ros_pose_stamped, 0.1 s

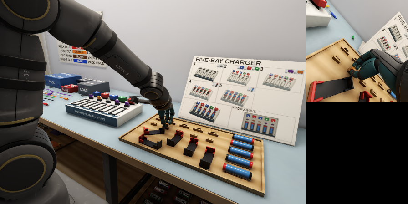R 490 -87 849, 14 0 -99, 99 -1 14, 13, tips 13 27 104, 17 52 106, 4 52 105. Base. Camera -40 -338 1130, 82 48 -32, 51 -86 3
pose: {position: {x: 0.4897, y: -0.0872, z: 0.8493}, orientation: {x: 0.709, y: 0.702, z: 0.050, w: 0.048}}
gripper: {position: 0.0125}
thumb: {thumb_x: 0.0128, thumb_y: 0.0270, thumb_z: 0.1042}
index: {index_x: 0.0175, index_y: 0.0520, index_z: 0.1058}
middle: {middle_x: 0.0036, middle_y: 0.0521, middle_z: 0.1052}
base: {forward: 0.0000, left: 0.0000, turn_left: 0.000}

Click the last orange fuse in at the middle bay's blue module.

pose: {position: {x: 0.4897, y: -0.0872, z: 0.8494}, orientation: {x: 0.709, y: 0.701, z: 0.050, w: 0.049}}
gripper: {position: 0.0031}
thumb: {thumb_x: 0.0128, thumb_y: 0.0310, thumb_z: 0.1042}
index: {index_x: 0.0175, index_y: 0.0453, index_z: 0.1052}
middle: {middle_x: 0.0036, middle_y: 0.0470, middle_z: 0.1052}
base: {forward: 0.0001, left: 0.0001, turn_left: 0.000}
